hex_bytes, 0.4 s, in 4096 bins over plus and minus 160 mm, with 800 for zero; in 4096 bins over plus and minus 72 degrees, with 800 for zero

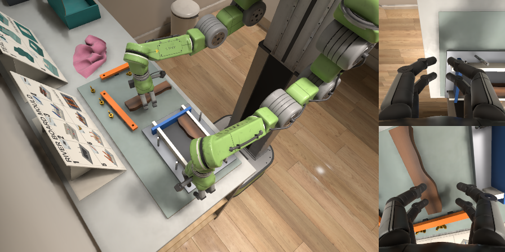R -111 895 666, 6 100 3, 39 1 -92, 58, tips 18 -37 147, 18 37 147, -18 37 146, -18 -37 146. L 88 842 283, 0 100 0, -59 0 81, 20, tips 19 18 147, 18 -18 147, -18 -18 146, -18 17 146. Base. Camera 1789, 6 85 52, 100 -7 0

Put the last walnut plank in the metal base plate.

7246838827F37B16B28958008008008008008008008008008008008008008047FF800800800D79800800800800800800800800800800800800800800800
